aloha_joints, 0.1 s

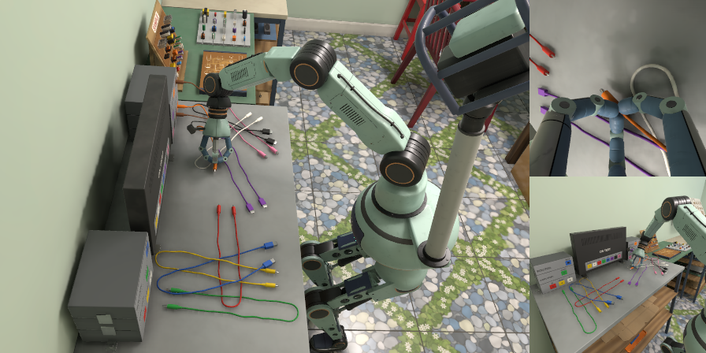R joints 28 41 79 35 70 45, 499 -148 20, 1 52 -85, -3 -85 -52, 2, tips 0 -7 130, 9 4 133, -9 4 133. Torso joints 171. Base. Camera 481 931 1123, -9 -68 -73, -100 4 9
[0.493, 0.711, 1.384, 0.615, 1.230, 0.788, 0.01, 0.000, -0.007, 0.130, 0.009, 0.004, 0.133, -0.009, 0.004, 0.133, 0.171, 0.000, 0.000, 0.000]

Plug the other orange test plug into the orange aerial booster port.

[0.496, 0.685, 1.379, 0.609, 1.257, 0.804, 0.00, 0.000, -0.007, 0.131, 0.004, 0.002, 0.130, -0.003, 0.002, 0.129, 0.171, 0.000, 0.000, 0.000]
